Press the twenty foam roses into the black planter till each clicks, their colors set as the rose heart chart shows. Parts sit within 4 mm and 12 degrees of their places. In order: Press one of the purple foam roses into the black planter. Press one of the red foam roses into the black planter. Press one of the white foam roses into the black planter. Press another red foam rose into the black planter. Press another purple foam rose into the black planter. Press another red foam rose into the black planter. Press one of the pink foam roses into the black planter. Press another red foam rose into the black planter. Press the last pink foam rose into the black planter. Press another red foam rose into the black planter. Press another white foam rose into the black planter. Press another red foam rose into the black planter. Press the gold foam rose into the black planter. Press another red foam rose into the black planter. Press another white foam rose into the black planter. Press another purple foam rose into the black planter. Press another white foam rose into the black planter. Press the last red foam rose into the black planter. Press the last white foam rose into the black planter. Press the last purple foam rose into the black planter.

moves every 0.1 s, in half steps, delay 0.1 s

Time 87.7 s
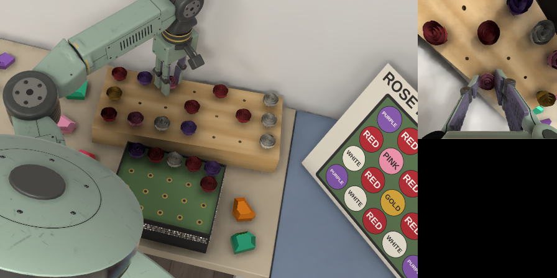C553 R521793510500600500422500437032e457747448

R500488500
R502464501
R501442498
R502424492
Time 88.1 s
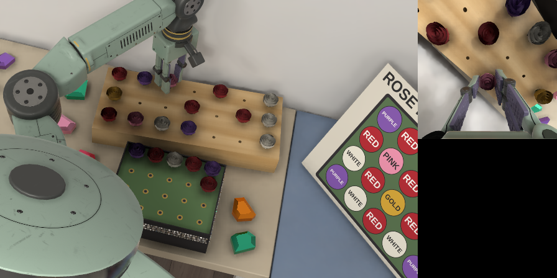C553 R521790510500600500422500437031e458745448

R504422481500502500500
R507436456
R512454428499504502500
R515478411
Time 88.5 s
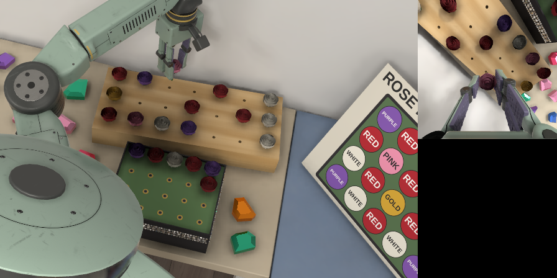C553 R522775506500600501422500438031e458737446

R518492402498504499500
R518500397
R518500397498504499500
R517500399
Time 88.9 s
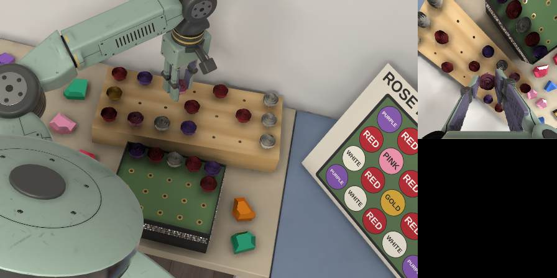C553 R525772486500600501420501440031e450735441

R518502402497502501500e480486483
R517502399496504500500
R517500399
R518502397498504499500
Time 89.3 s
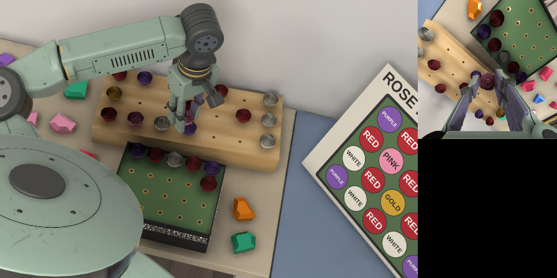C553 R528772469500600501419500441031e446732438

R519504404
R514520420497502501500
R511536442497502501500
R506540469
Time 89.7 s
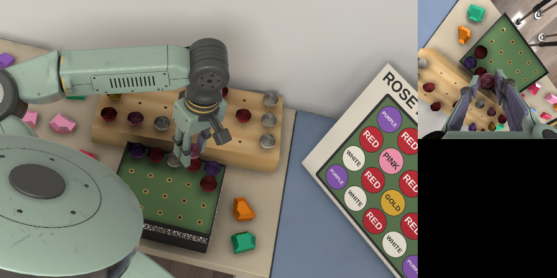C553 R532773447499600501418500443031e444730436

R503532488498502499500
hold
R500506500
R500500500
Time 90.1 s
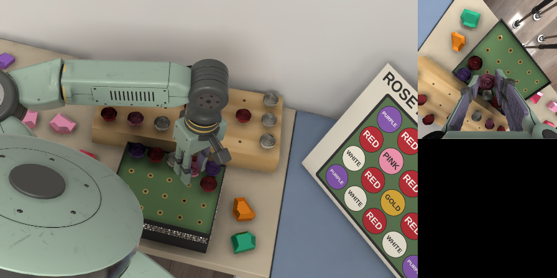C553 R533779443500600500417500444031e444733437

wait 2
R500504500
R500510500
R500520500
R500526500
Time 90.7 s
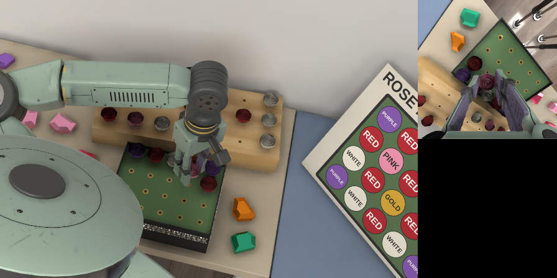C553 R533780443500600500417500444031e444733437

R500530500
R500532500
R500528500
R500524500
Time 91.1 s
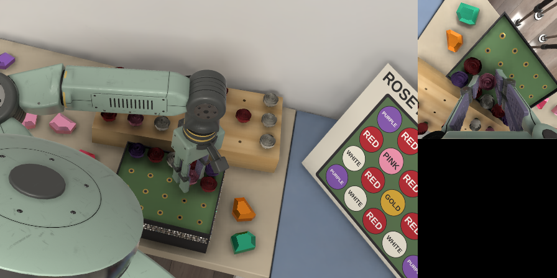C553 R533787443500600500417500444031e443736438

hold
R500506500
hold
hold
R500504500500500500515
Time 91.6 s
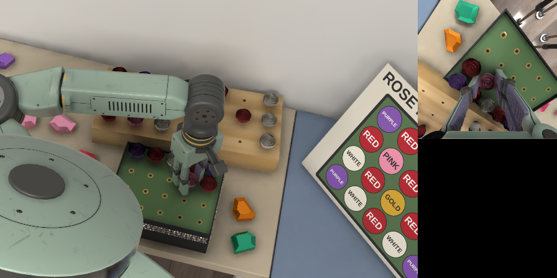C553 R533789443500600500417500444031e443737438

R500502500500500500511
hold
hold
R500498500
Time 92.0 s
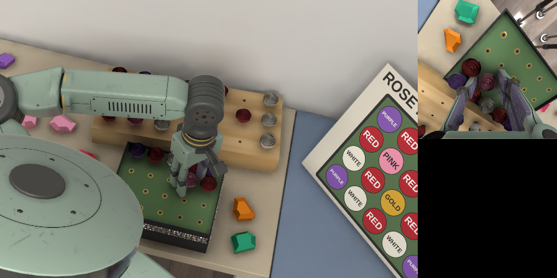C553 R533789442500600500417500444042e443737438

R500494500
R500476500
R501456503
R501440514500498500500
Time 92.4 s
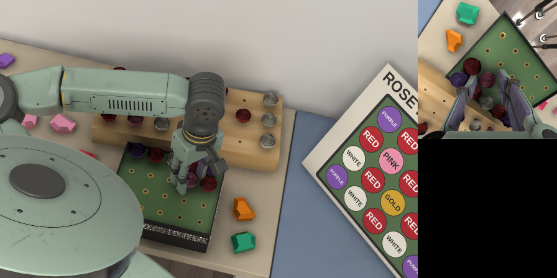C553 R533787443500600500417500444043e443736438

R501438533
R502454564498496499500
R502478589500496500500e518494508
R500494607499496502500
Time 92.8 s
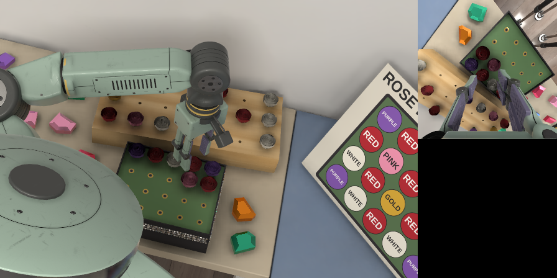C553 R533775452501600500418500442042e445732437

R501500609502496501500
R501502609502496501500
R501502609502496501500
R502506608503496499500
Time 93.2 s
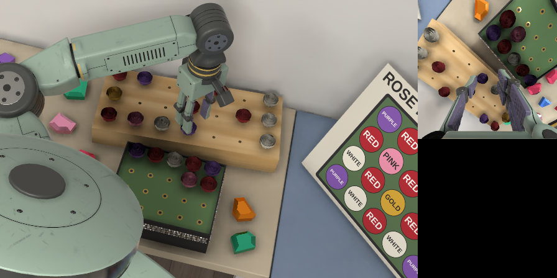C553 R533775474500600499420499440042e451733441

R501516605503494499500
R502536575
R502554545
R501552522503498499500
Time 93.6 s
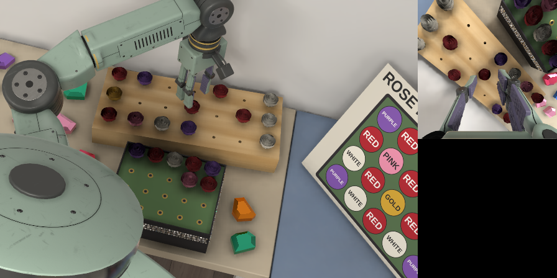C553 R534779492500600499422499438042e459737446

R499540509
R499518502
hold
R500500500
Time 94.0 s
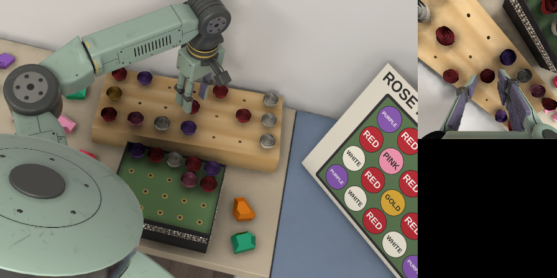C553 R534786494500600500422500437042e458741447

hold
hold
R500516500
R501530498
R501534498
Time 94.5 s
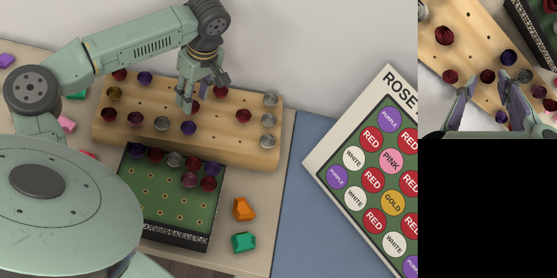C553 R534788494500600500422500437042e458741447

R500526500500500500481
R500516500
hold
R500502500
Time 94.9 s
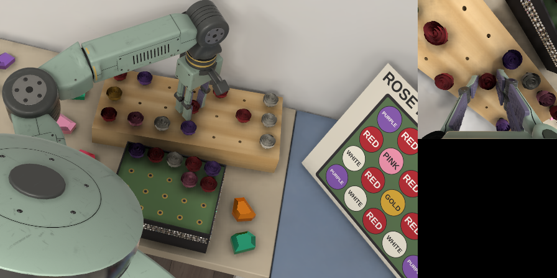C553 R534793494500600500422500437033e457744447

hold
hold
hold
R500496500
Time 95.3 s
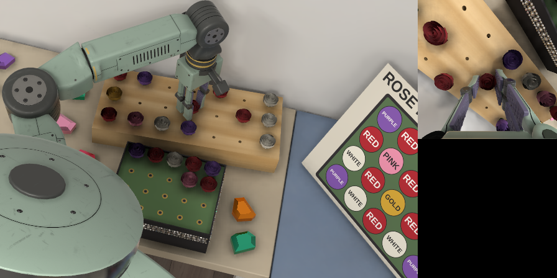C553 R534793494500600500422500437031e457744447

R500488500
R500464500
R501440498
R499422490
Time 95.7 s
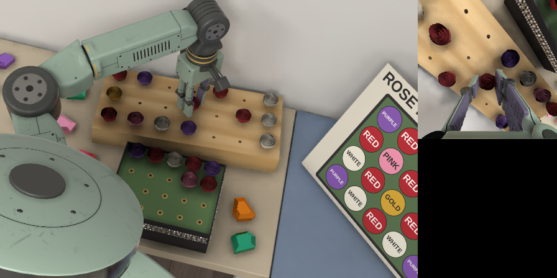C553 R534790494500600500422500437031e458743447

R495424476500502500500
R490432450500504500500
R483452425499504502500
R479472405499504502500
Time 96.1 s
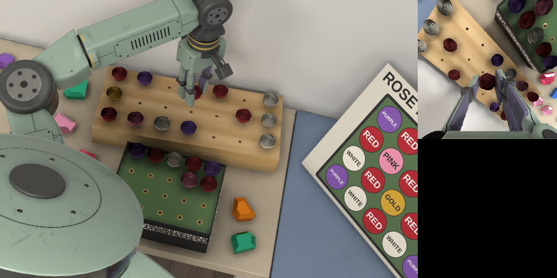C553 R533773487500600501421501439031e457735444

R477490396497504501500
R477498396497504501500
R475500395497504501500
R477504396497504501500
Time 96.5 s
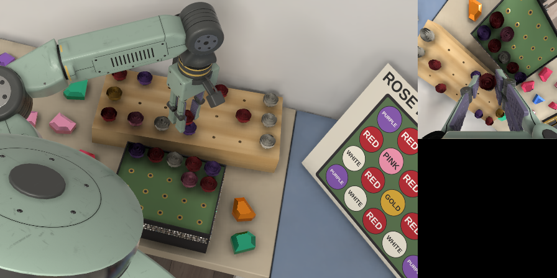C553 R528771466500600501420501441031e446732438

R477510396498504499500
R482524416498504499500e464504474
R487538439497504501500
R493540468
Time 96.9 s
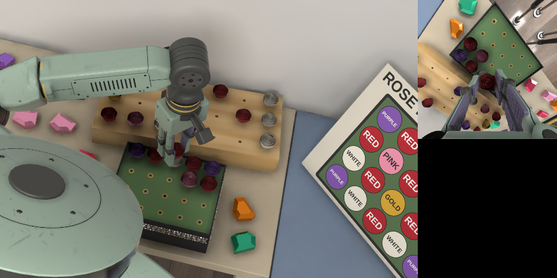C553 R524774447500600501418501443031e437732432

R497532489
R499518497
hold
hold
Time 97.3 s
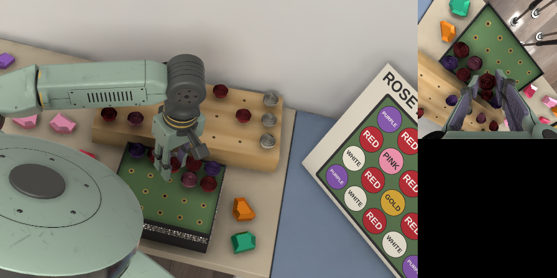C553 R523780444500600500417500444031e435735431

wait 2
R500504500
R499510502
R499520502
R500526500
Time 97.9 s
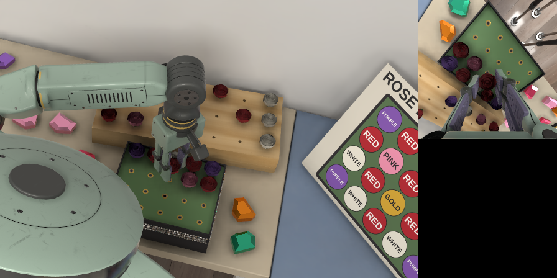C553 R523781444500600500417500444031e435735431

R500530500
R500532500
R500528500
R500524500
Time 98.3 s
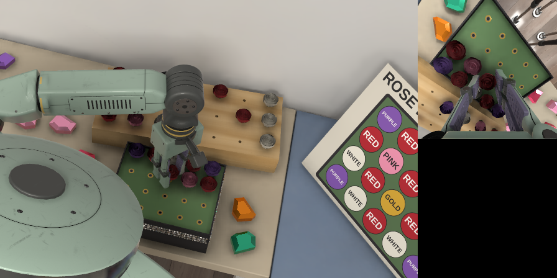C553 R523786444499600500417499444031e435738432

hold
R500506500
hold
hold
R500504500500500500514
R500502500500500500511
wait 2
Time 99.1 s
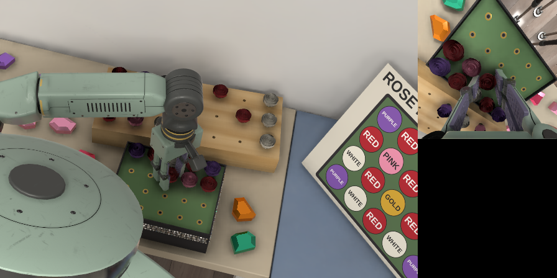C553 R523789444500600500417500444031e434739432

R500500500
R500494500
R500476500
R499456502
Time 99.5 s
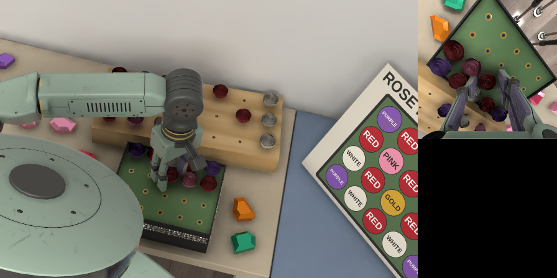C553 R523788444500600500417500444043e434739432

R495440509
R489436523500498500500
R476454546
R466472566500496500500
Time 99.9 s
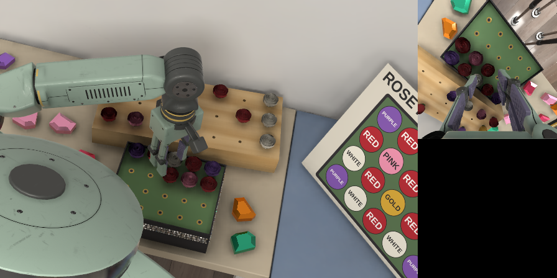C553 R521776448500600500418500443042e435735431

R459490578500496500500
R457498582500496500500
R457500582500496500500
R457502582502496501500
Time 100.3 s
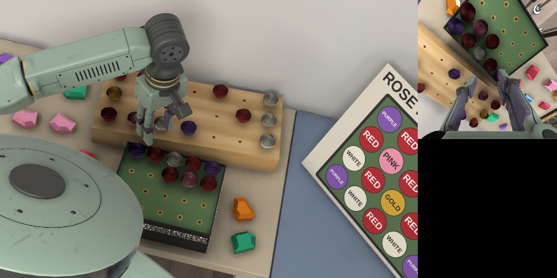C553 R514774462500600499419500441042e433737430

R457510582502496501500e498496496
R461522575502496501500e499480490
R471540555502496501500e499492495
R484554532502496501500e492512498
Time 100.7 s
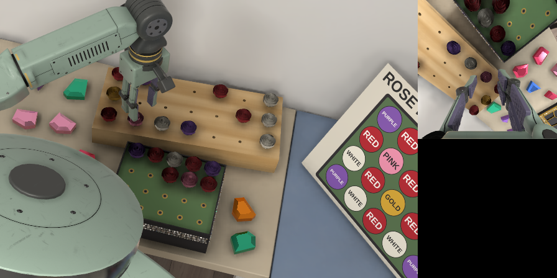C553 R505777479500600499421500438042e432736430

R494552515e494522503
R498536503e493516500
R500518500
R500506500
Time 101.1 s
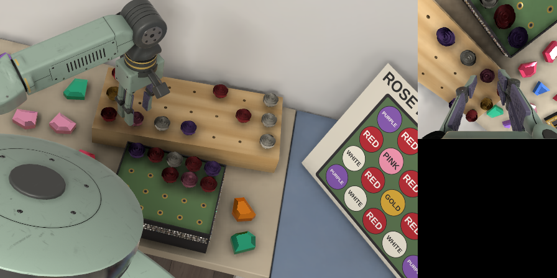C553 R503785482500600499422500437042e431739430

hold
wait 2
R500514500
R500530500500498500500
R500534500
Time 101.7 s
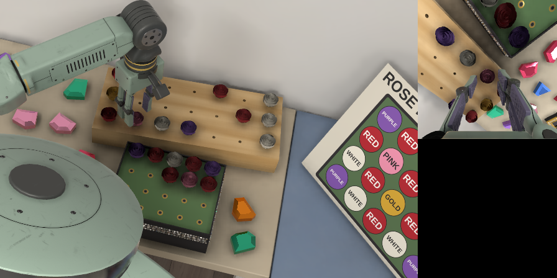C553 R503786482500600500422500437043e431740430

R500528500500500500481
R500516500
R500508500
hold
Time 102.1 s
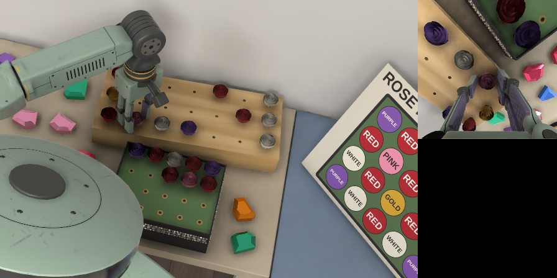C553 R503793482500600500422500437037e430743430

hold
hold
R500500500
R500496500
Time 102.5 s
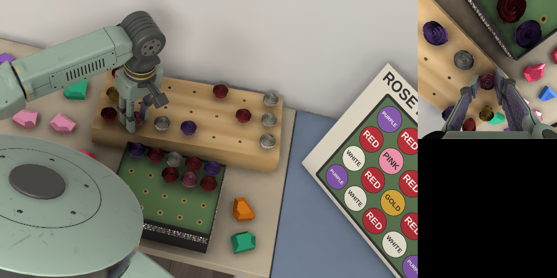C553 R503793482500600500422500437031e430743430

R500488500
R500466500
R500440500
R501424494
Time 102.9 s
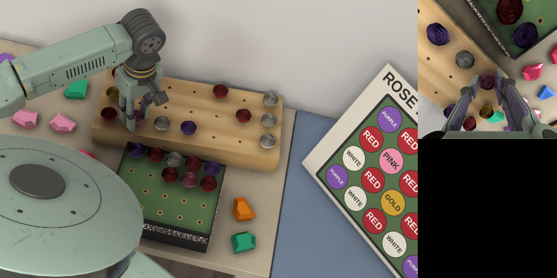C553 R503791482500600500422500437031e431741430

R507424481500502500500
R513434454500504500500
R520454430500506500500
R522478414500506500500
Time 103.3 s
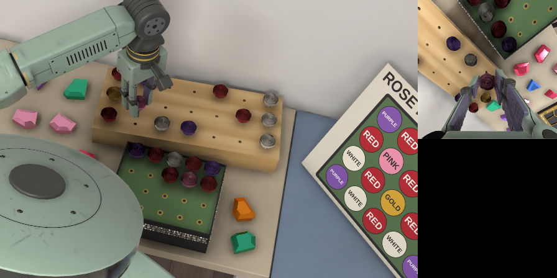C553 R505775478500600500421500438031e432734428

R527494407498506499500
R527500402
R525504406497504501500
R520520422497504501500
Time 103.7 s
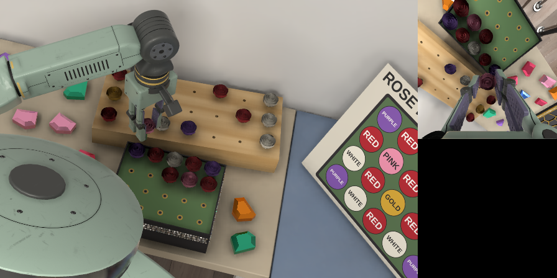C553 R510772459500600501419501441031e429731423

R516538440498504499500
R509540468498504499500e494510499
R504530489
R501516498
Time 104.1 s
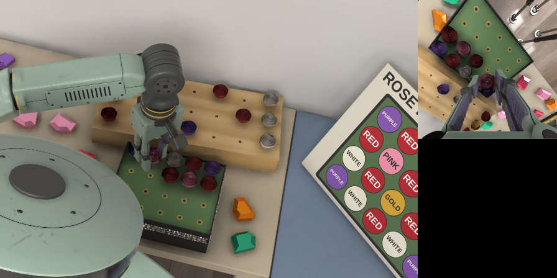C553 R513777447500600501418500443031e427732422

hold
hold
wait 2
R500504500
R499510502
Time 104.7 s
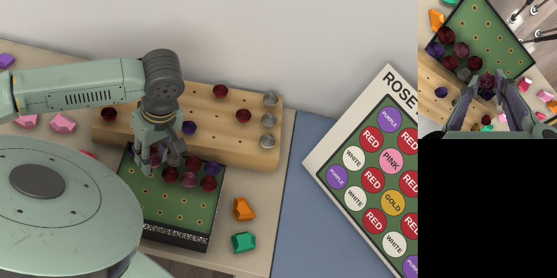C553 R513779446500600500417500444031e427732422

R499520502
R500528500
R501532498
R500532500
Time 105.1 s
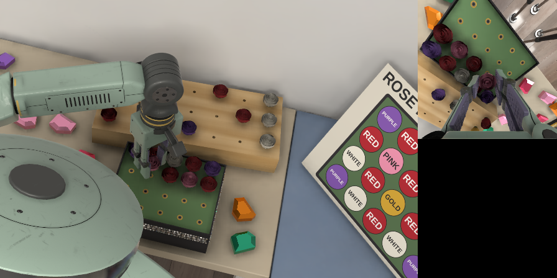C553 R513783446500600500417500444031e427734423

R500528500
R500524500
R500516500
hold
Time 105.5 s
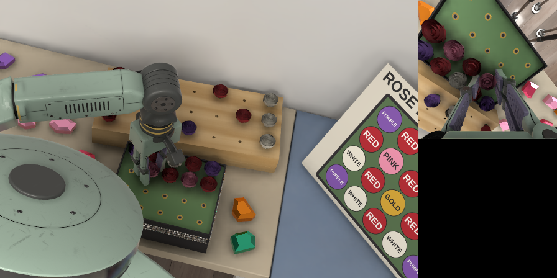C553 R513789446500600501417500444031e426736423

hold
R500504500498500499514
R500504500498500499511
R500500500
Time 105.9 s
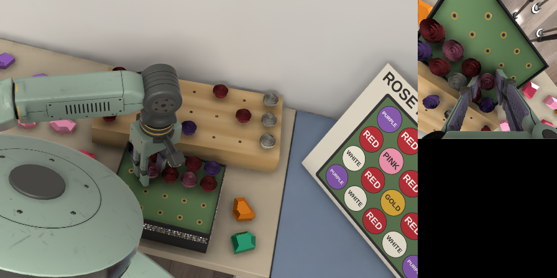C553 R513789446500600500417500444036e426737424

hold
hold
R500494500
R500476500
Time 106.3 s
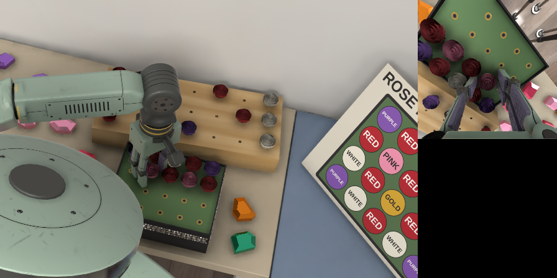C553 R513789446500600500417500444043e426737424

R499456502
R494440510
R484438523500498500500
R471454546500496500500
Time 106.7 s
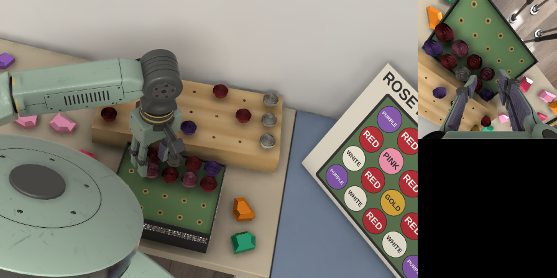C553 R512779448500600500417500444043e427734423

R457472565500496500500
R449490577500496500500e491506492
R446498582500496500500
R448500581502496501500
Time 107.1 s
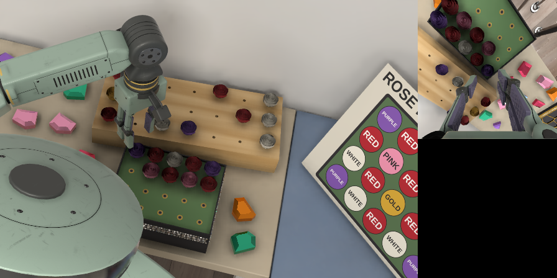C553 R505774459501600500419500442042e425734421

R447502583502496501500
R450510578502496501500
R452520574502496501500
R466540554502496501500
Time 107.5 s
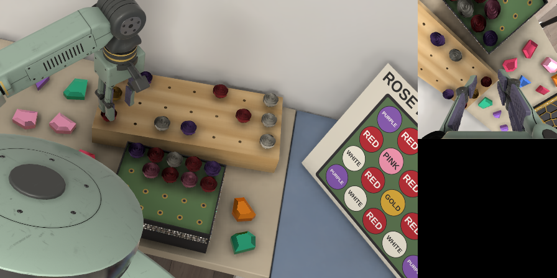C553 R493775478501600499421500439043e425737422

R482556531502496501500
R492554514
R498536503502498501500
R500516500
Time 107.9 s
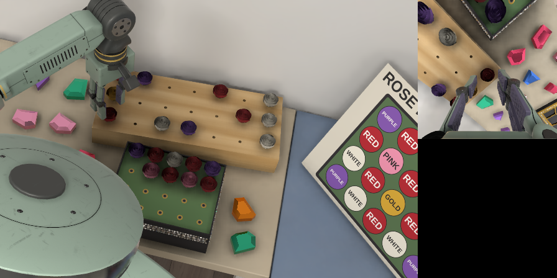C553 R489785484500600500422500437043e424742424

hold
hold
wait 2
R500516500
R500530500
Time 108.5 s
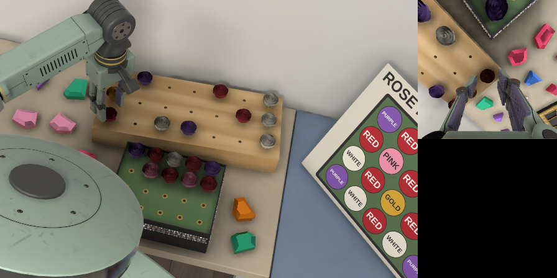C553 R489786484500600500422500437043e424743423

R501534498
R501526498500500500481
R500516500
hold
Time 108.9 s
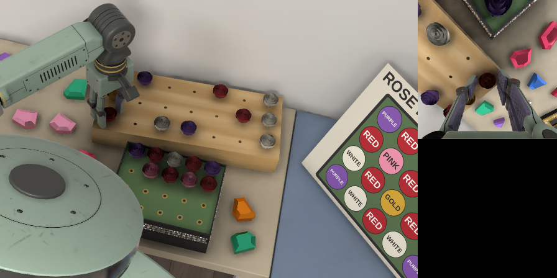C553 R489792483500600500422500437041e423746423

R500502500
hold
hold
R500500500
